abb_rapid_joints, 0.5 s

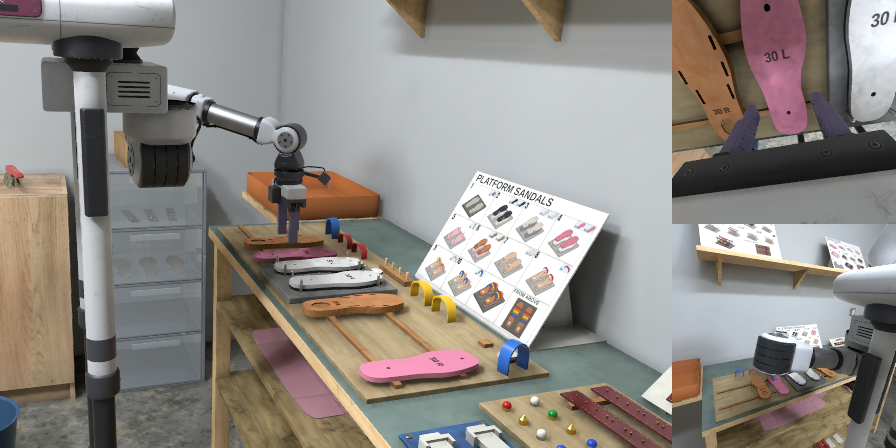R joints -95 105 94 132 82 77 -38, 557 173 75, 1 0 -100, 4 -100 0, 65. Torso joints 652. Base. Camera 50 -1341 508, 37 90 -25, 93 -37 6
MoveAbsJ [-94.5,104.7,93.8,131.8,81.9,77.0,-38.1], vmax, fine, tool0;
g_MoveTo 64.5;
Set_torso [652.5];
Set_base [0.0,0.0,0.0];

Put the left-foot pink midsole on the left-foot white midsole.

MoveAbsJ [-93.3,102.8,98.5,131.4,86.0,75.3,-38.9], vmax, fine, tool0;
Set_base [-0.2,0.1,0.0];
